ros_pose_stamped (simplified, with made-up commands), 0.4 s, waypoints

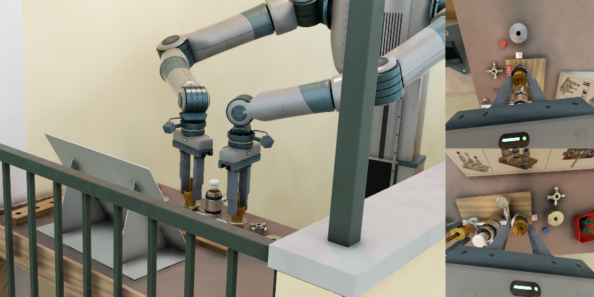R 552 -345 93, 0 0 -100, -41 -91 0, 48. L 582 -183 94, 0 0 -100, 100 -7 0, 39. Base. Camera 2038 576 701, -84 -47 -26, -50 87 4
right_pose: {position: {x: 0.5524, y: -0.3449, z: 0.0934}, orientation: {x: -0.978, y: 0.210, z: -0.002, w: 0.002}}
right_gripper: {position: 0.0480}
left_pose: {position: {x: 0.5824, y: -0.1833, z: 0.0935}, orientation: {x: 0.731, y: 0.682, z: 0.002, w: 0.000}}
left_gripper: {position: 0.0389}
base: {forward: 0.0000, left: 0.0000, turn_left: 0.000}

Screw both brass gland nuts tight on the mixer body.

right_pose: {position: {x: 0.5524, y: -0.3449, z: 0.0933}, orientation: {x: -1.000, y: -0.017, z: -0.001, w: 0.002}}
right_gripper: {position: 0.0260}
left_pose: {position: {x: 0.5829, y: -0.1825, z: 0.0933}, orientation: {x: 0.972, y: 0.234, z: 0.001, w: 0.000}}
left_gripper: {position: 0.0258}
base: {forward: -0.0001, left: 0.0000, turn_left: 0.000}
